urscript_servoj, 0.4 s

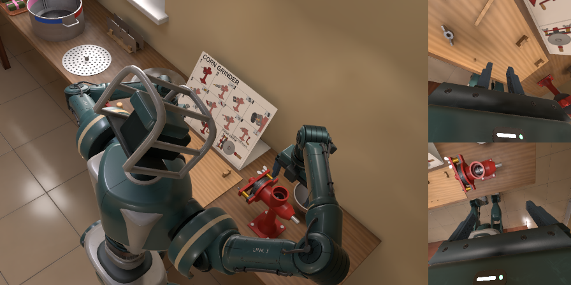R joints -15 133 42 115 136 -89 46, 340 -241 1208, 0 0 -100, 0 -100 0, 110. L joints 21 67 -27 110 85 -82 58, 388 307 897, 2 -35 -94, 49 -81 32, 32. Torso joints 424. Base. Camera -320 -521 2154, 48 43 -76, 74 -66 10
servoj([-0.2595, 2.3209, 0.7276, 2.0031, 2.3674, -1.5471, 0.8026]) # right
rq_move(0) # right
servoj([0.3580, 1.1669, -0.4734, 1.9260, 1.4904, -1.4268, 1.0173]) # left
rq_move(182) # left
set_torso([0.424])
set_base([0.000, 0.000, 0.0000])

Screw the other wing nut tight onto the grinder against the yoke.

servoj([0.2922, 1.2946, -0.5295, 1.9479, 1.2876, -1.4407, 1.0464]) # left
set_base([0.000, 0.000, 0.0001])
